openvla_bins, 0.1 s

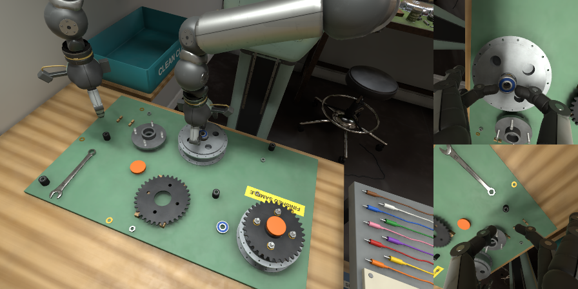R -329 -105 678, -10 64 76, -51 -69 52, 32, tips 0 -26 145, 23 103 129, 0 24 147, -23 102 129. L -46 -35 748, 4 54 84, -26 82 -51, 25, tips 0 24 130, 23 -78 145, 0 -19 131, -23 -78 145. Base. Camera 626, 10 -64 -76

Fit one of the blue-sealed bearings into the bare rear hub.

128 128 128 128 128 128 65 128 128 128 128 128 128 128 128 128 128 128 128 128 129 129 128 128 128 20 128 128 128 128 128 128 128 128 128 128 128 128 128 128 128
